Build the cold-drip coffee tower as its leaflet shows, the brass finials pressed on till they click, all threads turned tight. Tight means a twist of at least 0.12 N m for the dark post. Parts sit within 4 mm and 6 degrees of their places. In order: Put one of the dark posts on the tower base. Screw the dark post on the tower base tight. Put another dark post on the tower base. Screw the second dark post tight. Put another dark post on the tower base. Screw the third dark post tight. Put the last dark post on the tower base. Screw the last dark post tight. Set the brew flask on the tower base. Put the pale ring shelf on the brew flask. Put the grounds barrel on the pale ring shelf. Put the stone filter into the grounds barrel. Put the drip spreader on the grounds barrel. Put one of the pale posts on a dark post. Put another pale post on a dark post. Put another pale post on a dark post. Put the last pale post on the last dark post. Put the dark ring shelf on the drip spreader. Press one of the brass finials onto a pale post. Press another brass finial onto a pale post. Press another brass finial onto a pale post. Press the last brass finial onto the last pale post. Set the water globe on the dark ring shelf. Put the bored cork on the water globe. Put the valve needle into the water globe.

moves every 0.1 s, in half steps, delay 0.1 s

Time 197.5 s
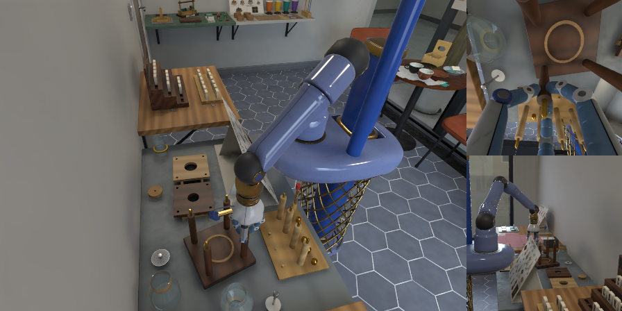C540 R511666362501600500516500599015t500485646i515503646m489512646e563555402

hold
Ri470498484m519472481
hold
R502500500500502500500
R502500500500508500500i470499483m518471480
R502500500500510500500
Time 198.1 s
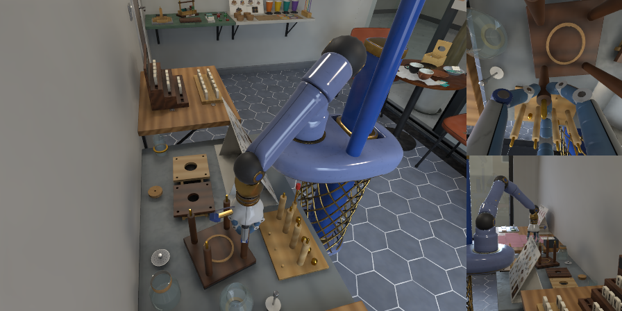C540 R511666362501600500514500599015t500485646i514504646m488512646e562555402

R502500500500508500500
Rt501521488i470501484m517469480
hold
hold
R500498500500500500500t501513493i481499491m513480489
R500498500500498500500t500502499i496500499m502496499
